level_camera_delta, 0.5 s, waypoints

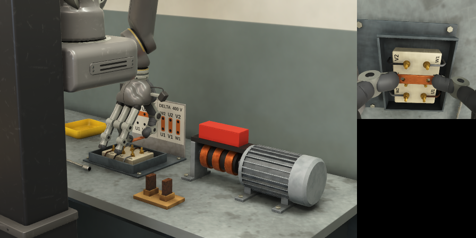R -113 491 1625, -2 100 0, -64 -1 -77, 45, tips 0 -36 159, 30 105 172, 0 32 160, -30 106 172. Base. Camera 573, 0 26 97, 100 -1 0

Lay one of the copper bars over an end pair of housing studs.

R500517499500501500485t500503499i500500500m500496499r500500500 B500500500
